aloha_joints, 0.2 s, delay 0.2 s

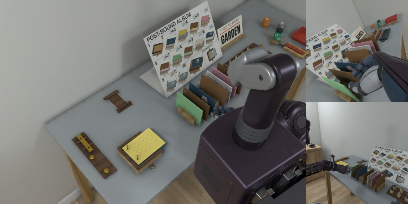R joints -37 26 -3 127 -40 -36 145, 363 -246 932, 84 39 -38, 39 -92 -9, 15, tips 12 26 104, 18 53 106, 3 53 105, -10 53 102, -24 55 92. Torso joints 770. Base. Camera -155 359 1895, 55 -34 -77, -53 -85 0
[-0.647, 0.453, -0.055, 2.219, -0.697, -0.631, 2.537, 0.18, 0.012, 0.026, 0.104, 0.018, 0.053, 0.106, 0.003, 0.053, 0.105, -0.010, 0.053, 0.102, -0.024, 0.055, 0.092, 0.770, 0.000, 0.000, 0.000]

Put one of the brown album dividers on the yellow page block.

[-0.532, 0.270, -0.059, 2.132, -0.870, -0.763, 2.500, 0.18, 0.013, 0.026, 0.104, 0.018, 0.053, 0.106, 0.003, 0.053, 0.105, -0.010, 0.053, 0.102, -0.023, 0.055, 0.092, 0.770, 0.000, 0.000, 0.000]
